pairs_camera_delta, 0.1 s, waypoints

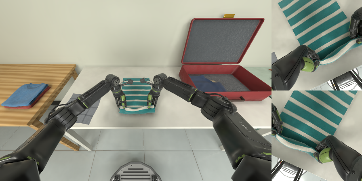R 91 117 685, -20 98 6, 0 -6 100, 2, tips 14 41 123, 17 59 125, 3 56 125, -13 51 121, -28 53 109. L -80 118 682, 19 97 12, -1 12 -99, 0, tips 15 -45 122, 22 -58 126, 4 -57 125, -12 -51 122, -28 -53 109. Base. Head 0 46. Camera 625, 0 -69 -72

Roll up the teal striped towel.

R: position x=+0 y=-3 z=+13 rotation rx=-4.7 ry=+0.3 rz=-0.3 grip=-2 thumb thumb_x=+5 thumb_y=+30 thumb_z=-15 index index_x=+3 index_y=-21 index_z=-9 middle middle_x=+1 middle_y=-10 middle_z=-5 ring ring_x=+0 ring_y=+0 ring_z=+0 little little_x=+0 little_y=+0 little_z=+0 | L: position x=+0 y=-5 z=+13 rotation rx=-7.2 ry=-0.4 rz=+0.3 thumb thumb_x=+5 thumb_y=-26 thumb_z=-15 index index_x=-2 index_y=+20 index_z=-8 middle middle_x=+1 middle_y=+11 middle_z=-5 ring ring_x=+0 ring_y=+0 ring_z=-1 little little_x=+0 little_y=-1 little_z=+0 | base forward=+0 left=+0 turn_left=+0.0 | head pan=+0.0 tilt=-0.9
